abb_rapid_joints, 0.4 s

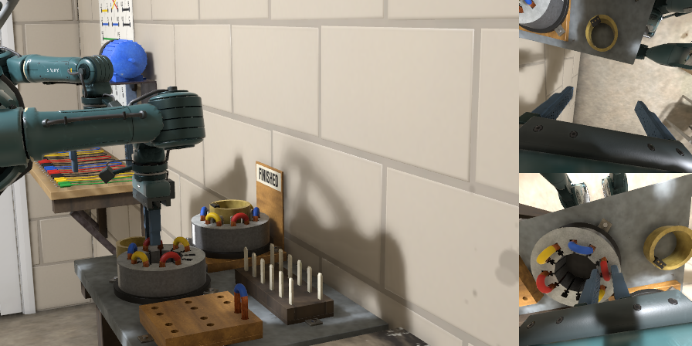R joints 94 12 -102 100 92 -78 87, 389 17 936, -1 0 -100, -1 100 0, 21. L joints 118 68 -108 128 -78 90 -32, 348 269 1047, 2 1 -100, -100 0 -2, 110. Torso joints 417. Base. Camera -1 -1438 1367, 39 90 -20, 92 -40 -2
T_ROB_R: MoveAbsJ [93.6,12.0,-102.5,99.9,91.8,-78.0,87.0], vmax, fine, tool0;
T_ROB_R: g_MoveTo 21.1;
T_ROB_L: MoveAbsJ [118.1,68.5,-108.1,127.9,-78.1,90.3,-32.1], vmax, fine, tool0;
T_ROB_L: g_MoveTo 110.0;
Set_torso [416.9];
Set_base [0.0,0.0,0.0];

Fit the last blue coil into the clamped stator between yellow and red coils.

T_ROB_R: MoveAbsJ [97.5,13.6,-100.4,101.2,95.9,-80.3,83.6], vmax, fine, tool0;
T_ROB_R: g_MoveTo 24.1;
T_ROB_L: MoveAbsJ [118.2,68.4,-108.1,127.9,-78.0,90.3,-32.1], vmax, fine, tool0;
Set_base [0.0,0.1,0.0];
